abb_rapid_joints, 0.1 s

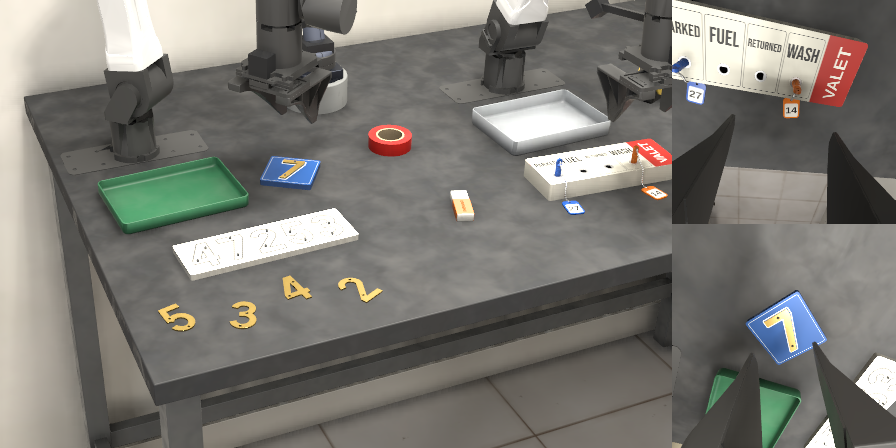R joints 44 -9 120 70 89 99, 196 -105 941, -1 0 -100, 81 58 -1, 45. L joints 2 21 81 74 92 -2, 397 295 963, 6 3 -100, 7 100 4, 75. Camera 1457 -604 1599, -78 34 -52, 40 92 1
T_ROB_R: MoveAbsJ [44.1,-9.0,119.8,69.8,89.5,98.7], vmax, fine, tool0;
T_ROB_R: g_MoveTo 44.6;
T_ROB_L: MoveAbsJ [2.2,20.8,81.3,74.4,92.0,-1.9], vmax, fine, tool0;
T_ROB_L: g_MoveTo 75.0;

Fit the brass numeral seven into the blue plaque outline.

Stop;
